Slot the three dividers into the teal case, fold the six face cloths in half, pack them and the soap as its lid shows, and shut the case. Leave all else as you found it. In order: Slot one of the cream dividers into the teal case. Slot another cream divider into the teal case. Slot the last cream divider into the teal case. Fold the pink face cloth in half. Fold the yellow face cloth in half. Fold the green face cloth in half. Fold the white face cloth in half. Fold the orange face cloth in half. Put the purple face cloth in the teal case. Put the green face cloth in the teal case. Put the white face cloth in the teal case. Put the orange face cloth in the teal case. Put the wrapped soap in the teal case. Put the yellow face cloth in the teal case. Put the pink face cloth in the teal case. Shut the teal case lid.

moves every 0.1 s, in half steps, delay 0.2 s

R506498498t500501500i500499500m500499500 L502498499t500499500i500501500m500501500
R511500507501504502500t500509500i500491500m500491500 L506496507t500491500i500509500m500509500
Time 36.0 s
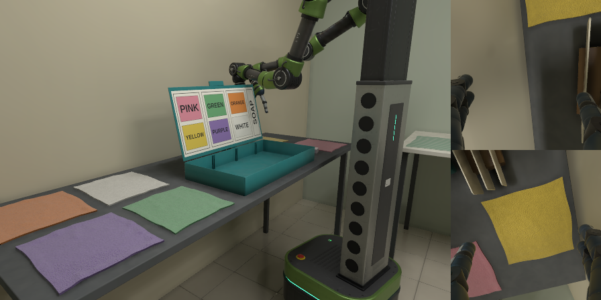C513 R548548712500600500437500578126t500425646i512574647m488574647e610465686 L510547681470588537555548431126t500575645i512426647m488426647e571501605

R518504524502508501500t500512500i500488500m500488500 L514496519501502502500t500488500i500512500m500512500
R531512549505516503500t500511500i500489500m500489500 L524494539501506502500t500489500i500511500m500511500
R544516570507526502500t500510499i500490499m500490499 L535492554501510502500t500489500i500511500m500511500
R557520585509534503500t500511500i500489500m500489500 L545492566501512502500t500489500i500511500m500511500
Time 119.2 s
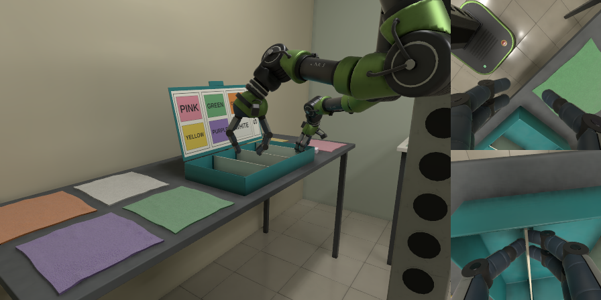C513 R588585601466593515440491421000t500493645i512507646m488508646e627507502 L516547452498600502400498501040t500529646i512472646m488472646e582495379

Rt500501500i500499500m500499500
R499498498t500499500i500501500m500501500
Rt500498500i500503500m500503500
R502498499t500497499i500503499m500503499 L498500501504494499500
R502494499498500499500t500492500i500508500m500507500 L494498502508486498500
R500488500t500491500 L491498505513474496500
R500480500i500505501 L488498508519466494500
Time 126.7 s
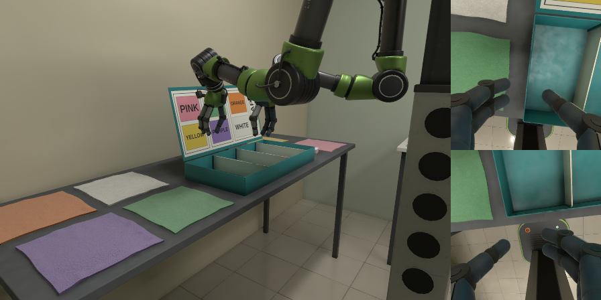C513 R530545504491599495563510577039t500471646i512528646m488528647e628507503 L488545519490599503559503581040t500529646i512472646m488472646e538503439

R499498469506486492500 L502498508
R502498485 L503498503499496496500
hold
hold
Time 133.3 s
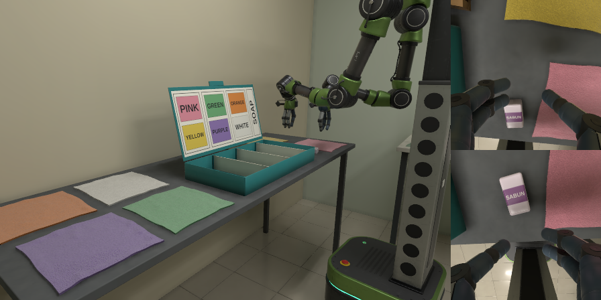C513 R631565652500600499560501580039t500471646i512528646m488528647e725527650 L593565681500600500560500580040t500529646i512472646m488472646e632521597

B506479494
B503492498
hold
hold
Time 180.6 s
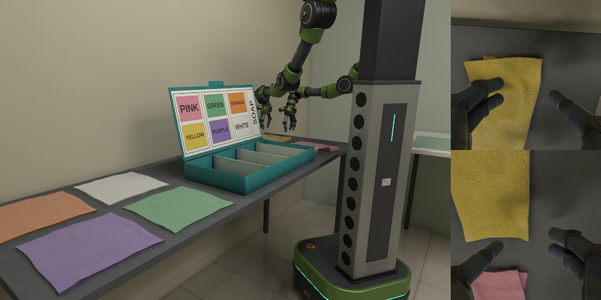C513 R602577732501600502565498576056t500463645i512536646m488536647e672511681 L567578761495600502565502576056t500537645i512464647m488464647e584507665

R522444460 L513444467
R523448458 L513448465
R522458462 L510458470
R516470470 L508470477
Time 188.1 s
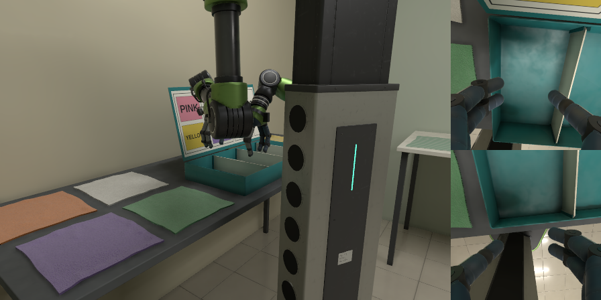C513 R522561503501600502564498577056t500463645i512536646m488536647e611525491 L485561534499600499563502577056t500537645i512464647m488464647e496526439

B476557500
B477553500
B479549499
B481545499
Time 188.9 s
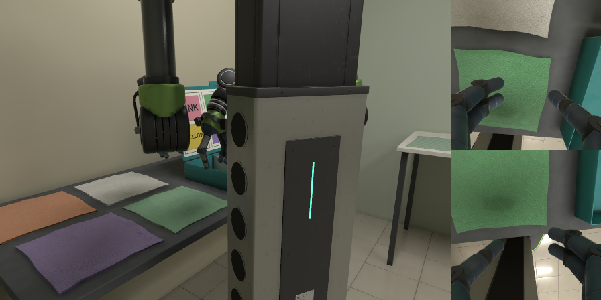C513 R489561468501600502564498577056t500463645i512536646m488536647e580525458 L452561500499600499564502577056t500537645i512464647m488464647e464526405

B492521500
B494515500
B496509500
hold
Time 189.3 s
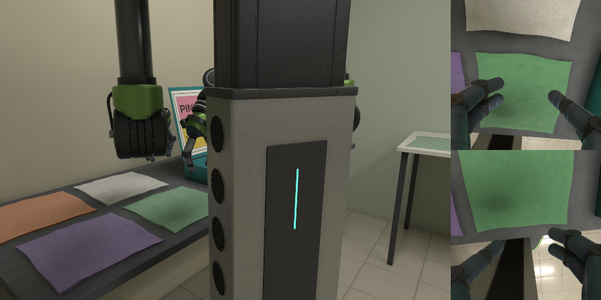C513 R481561460501600502564498577056t500463645i512536646m488536647e573525450 L444561491499600499564502577056t500537645i512464647m488464647e457526398

hold
hold
R502518499 L500518500
R499538496 L497538497
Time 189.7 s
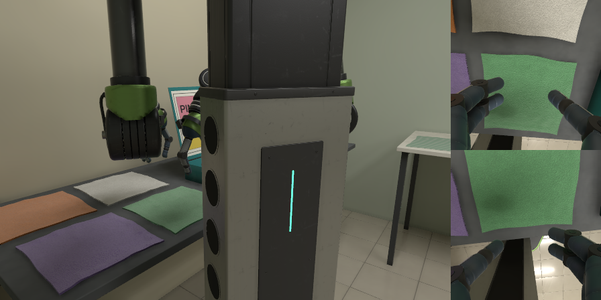C513 R481561459501600502564498577056t500463645i512536646m488536647e572525450 L443561491498600499564502577056t500537645i512464647m488464647e456526397

R498566494 L496568495
R498584494500498500500 L496586495500498500500
R499590496 L498590494
R499586498 L499584496
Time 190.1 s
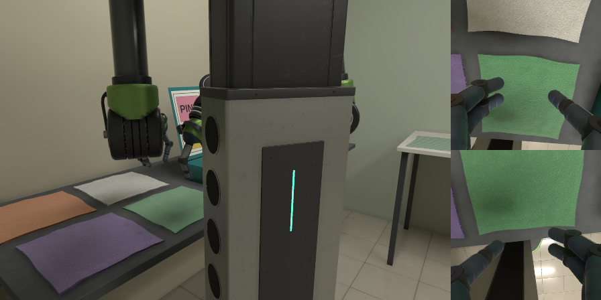C513 R480569459501600502564498577056t500463645i512536646m488536647e573525450 L443569491499600498564502577056t500537645i512464647m488464647e457526396

R501574498 L499574498
R501566498 L499566498
R501560498 L501560498
R500556500 L501556498
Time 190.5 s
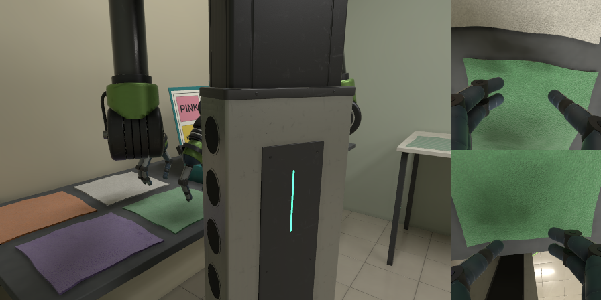C513 R480583459501600502563498578056t500463645i512536646m488536647e574525450 L443583490499600498563502578056t500537645i512464647m488464647e457526395

R502546499 L502546499
R502536499 L500536500
R501526498 L500524500
R499516498 L499516498
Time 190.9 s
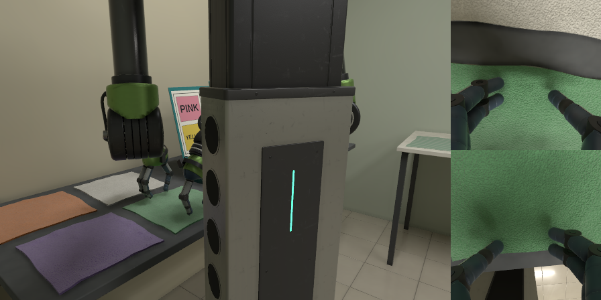C513 R480593459501600502563498578056t500463645i512536646m488536647e573525450 L443593490499600498563502578056t500537645i512464647m488464647e457526396

L501508498
R502506499
hold
Rt500501500i500497500m500497500
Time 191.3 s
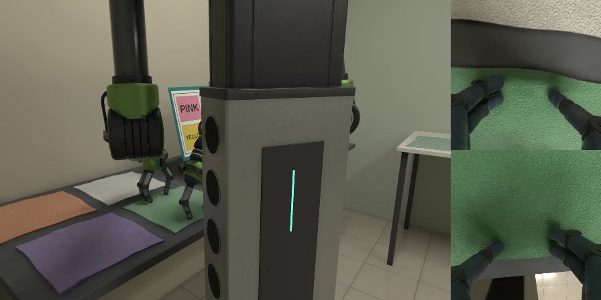C513 R480595459501600502563498578056t500463645i512537646m488537647e573525450 L443595490498600499563502578056t500537645i512464646m488464647e457526396

Rt500508499i500494499m500494499 Lt500493499i500506499m500506499
Rt500517497i500487498m500487498 Lt500485497i500511498m500512498
Rt500523494i500483497m500482497 Lt500479495i500516497m500516497
Rt500522494i500483497m500481497 Lt500478495i500517497m500517497
Rt500512497i500489498 Lt500487497
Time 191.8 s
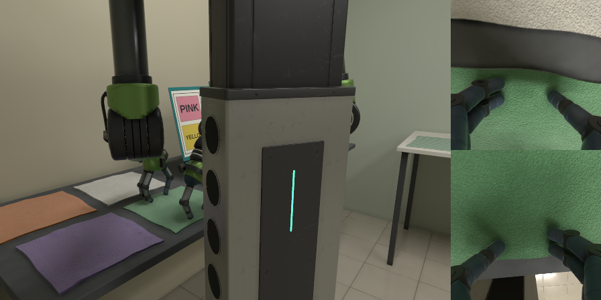C513 R480595459501600501563498578042t500472644i512530645m488532646e573525450 L443595490499600499563502578044t500530644i512469645m488469646e457526396

R499502498t500502501i500495500m500491499 Lt500496501i500507500m500507500
Rt500497503i500499501m500496500 Lt500502502i500502501m500503501
Rt500491504i500505502m500503501 Lt500508504i500496502m500496502
Rt500485504i500510502m500508502 Lt500514504i500491502m500491502
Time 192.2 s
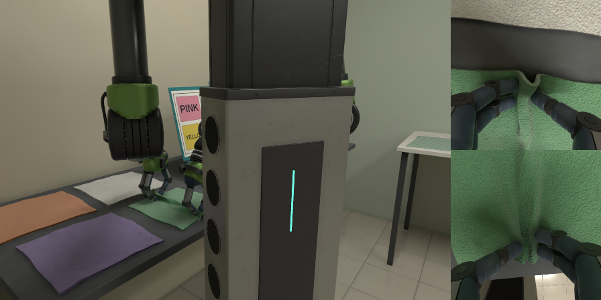C513 R480596459501600502563498578015t500487641i512518644m488520644e573525450 L442596490498600498563502578016t500514641i512481644m488481644e457526396

Rt500485503i500511502m500510502 Lt500515503i500489502m500489502
Rt500485502i500511502m500510502 Lt500514502i500488502m500488502
Rt500487502i500510502m500510502 Lt500513502i500490502m500490502
Rt500488502i500509502m500510502 Lt500511501i500491501m500491501
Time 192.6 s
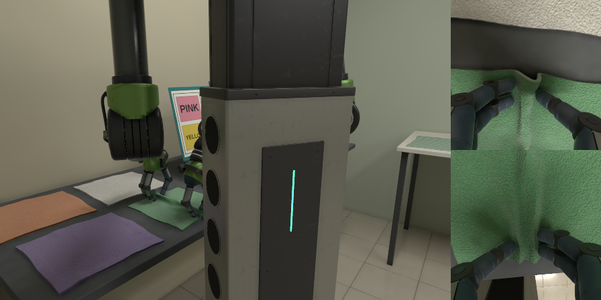C513 R480595459501600502563498578031t500476644i512525645m488524645e573525450 L443595490498600499563502578032t500524644i512475646m488476646e457526396

Rt500490502m500509502 Lt500509501i500492501m500492501
Rt500500501i500500501m500500501 Lt500498500i500501500m500501500
Rt500509499i500492499m500493499 Lt500489498i500509499m500509499
Rt500517495i500486497m500486497 Lt500478494i500517496m500517496
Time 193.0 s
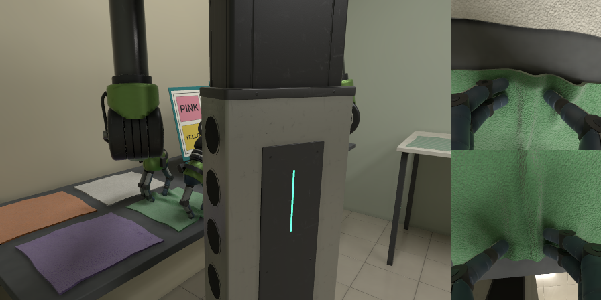C513 R480595459501600502563498578043t500469645i512530647m488529646e573525450 L443595490498600499563502578045t500532645i512469646m488470646e457526396

Rt500521494i500484496m500484496 Lt500471489i500523493m500523493
Rt500521493i500483495m500482495 Lt500477491i500520494m500521493
Rt500509498i500490498m500489498 Lt500491498i500511498m500512498
Rt500500501i500496500m500495500 Lt500501503i500503501m500503501
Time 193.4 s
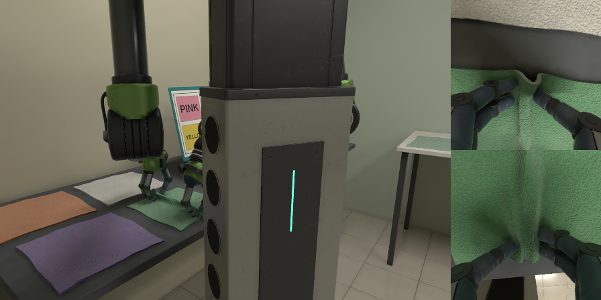C513 R480596459501600502563498578015t500486641i512518644m488519644e573525450 L442596490498600498563502578004t500508638i512487642m488487642e457526396

Rt500497503i500500502m500498501 Lt500502503i500501501m500501501
Rt500493504i500504502m500503502 Lt500508504i500496502m500496502
Rt500488504i500509502m500508502 Lt500514505i500490503m500489503
Rt500487503i500510502m500509502 Lt500515504i500488503m500487503
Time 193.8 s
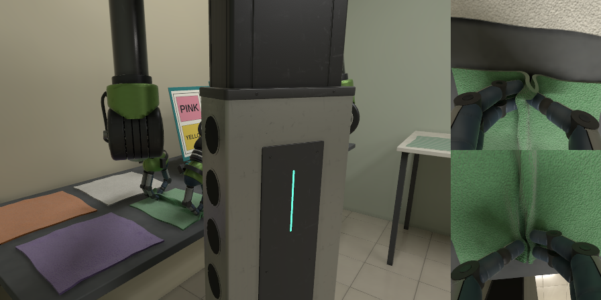C513 R480596459501600502563498578008t500489641i512513644m488515644e573525450 L443595490498600499563502578003t500509641i512488643m488489643e457526396

Rt500488503i500511502m500510502 Lt500514503i500487503m500487503
Rt500489502i500509502m500510502 Lt500512502i500489502m500489502
Rt500490502i500508502m500509502 Lt500510502i500490502m500491502
Rt500490502i500507502m500509502 Lt500509502
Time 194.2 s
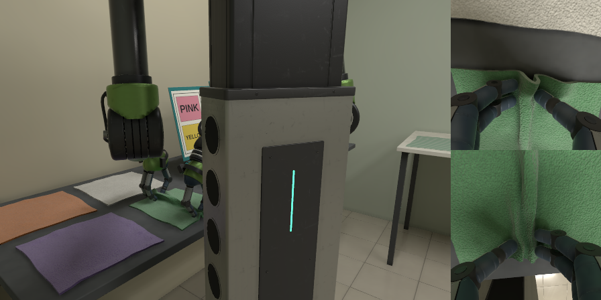C513 R480595459501600502563498578024t500479644i512521645m488520645e573525450 L443595490498600499563502578025t500522644i512479646m488479646e457526396

Rt500500501i500500501m500501501 Lt500499500i500501500m500501500
Rt500510497i500492498m500493498 Lt500487496i500511497m500511497
Rt500520493i500485495m500485496 Lt500477491i500519494m500519494
Rt500523490i500482494m500482494 Lt500474488i500521492m500522492
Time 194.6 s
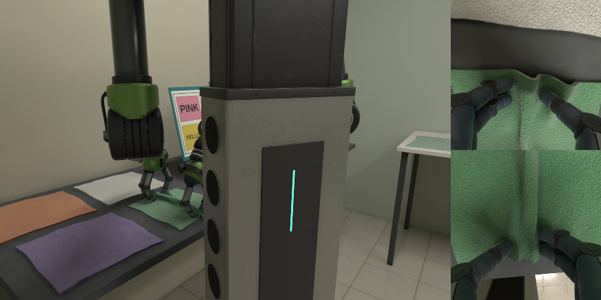C513 R480595459501600502563498577030t500476645i512523646m488523646e573525450 L443595490498600499563502578032t500525645i512476646m488476646e457526396

Rt500514495i500488496m500487496 Lt500485494i500514496m500514496
Rt500503501i500496500m500494499 Lt500497501i500505500m500505500
Rt500500502m500495500 Lt500498501i500503500m500504500
Rt500495503i500502502m500499501 Lt500504503i500498501m500498501
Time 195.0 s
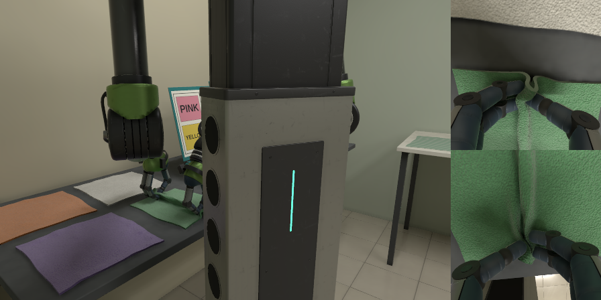C513 R480596459501600502563498577004t500492639i512512643m488514643e573525450 L443596490498600498563502578000t500507639i512490642m488490643e457526396

Rt500489504i500506502m500504502 Lt500511505i500492503m500492503
Rt500488504i500508502m500506502 Lt500512505i500490503m500490503
Rt500489503i500508502m500507502 Lt500512504i500490503m500490503
Rt500491503i500508502m500507502 Lt500511503i500491503m500491503
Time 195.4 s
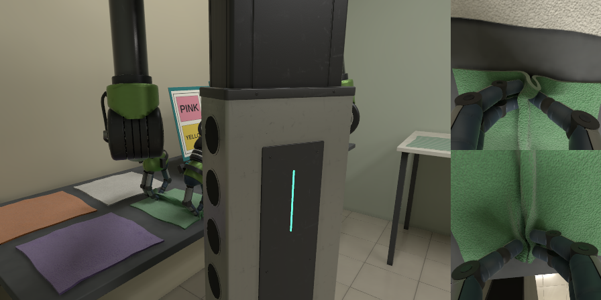C513 R480595459501600502563498577013t500485644i512515645m488515645e573525450 L443595490498600499563502578011t500514643i512486645m488486645e457526396

Rt500491502i500507502m500508502 Lt500510502i500492502m500492502
Rt500491502i500506502m500508502 Lt500509502m500493502
Rt500500501i500500501m500501501 Lt500499500i500500501m500501500
Rt500509497i500493498m500493498 Lt500492498i500506499m500506498
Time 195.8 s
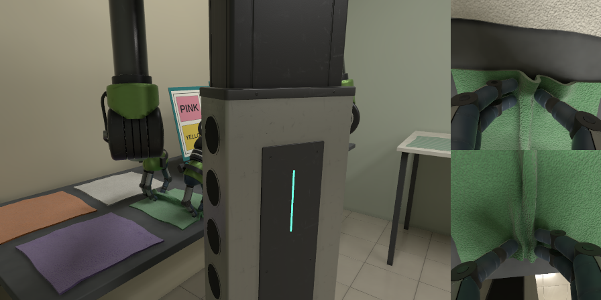C513 R480595459501600502563498577022t500480645i512520646m488519646e573525450 L443595490498600499563502578023t500520645i512480646m488480647e457526396

Rt500518493i500486496m500486496 Lt500485494i500512496m500512496
Rt500522490i500483494m500483494 Lt500482493i500515495m500515495
Rt500520490i500483493m500482493 Lt500481491i500517493m500516494
Rt500513494i500488495m500485494 Lt500489495i500511496m500511496
Ri500488495m500484494 Lt500491496i500509497
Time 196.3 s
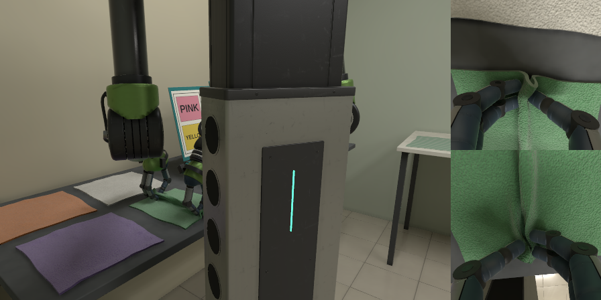C513 R480596459501600502563498578003t500492640i512511644m488513645e573525450 L443596490498600498563502578001t500507640i512489644m488489644e457526396

Rt500513494i500487495 Lm500510497
Rt500516492i500485494m500482493 Lt500488494i500512495m500513495
Rt500518490i500483493m500480492 Lt500482491i500516493m500517493
Rt500519489i500483492m500479491 Lt500481490i500517493m500518492
Ri500482492
Lt500481489i500518492m500519491
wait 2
R499496498 L500496500
R499488498 L500488500
R501478498 L500478500
